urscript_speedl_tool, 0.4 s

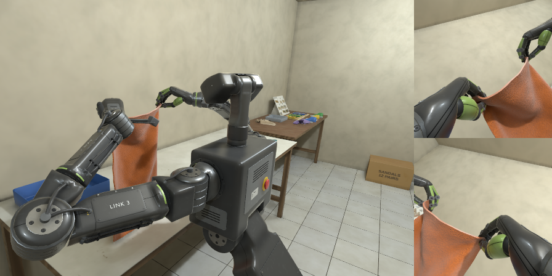R -184 161 1041, -81 59 2, -59 -81 2, 0, tips 15 49 121, 21 58 126, 4 58 124, -12 53 122, -27 54 110. L -306 187 851, -35 59 73, 25 81 -53, 0, tips 12 -50 120, 22 -56 126, 3 -60 124, -12 -52 122, -27 -54 109. Base. Camera 1438, 1 27 96, 100 -5 0

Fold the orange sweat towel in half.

speedl(in_tool([-0.039, -0.016, 0.098, 0.08, -0.04, 0.02]), a=5) # right
rq_move(255) # right
set_thumb([0.000, 0.000, 0.000]) # right
set_index([0.000, 0.000, 0.000]) # right
set_middle([0.000, 0.000, 0.000]) # right
set_ring([0.000, 0.000, 0.000]) # right
set_little([0.000, 0.000, 0.000]) # right
speedl(in_tool([-0.044, 0.016, 0.096, -0.08, -0.04, -0.03]), a=5) # left
rq_move(255) # left
set_thumb([0.000, 0.000, 0.000]) # left
set_index([0.000, 0.000, 0.000]) # left
set_middle([0.000, 0.000, 0.000]) # left
set_ring([0.000, 0.000, 0.000]) # left
set_little([0.000, 0.000, 0.000]) # left
set_base([0.000, 0.000, 0.000])
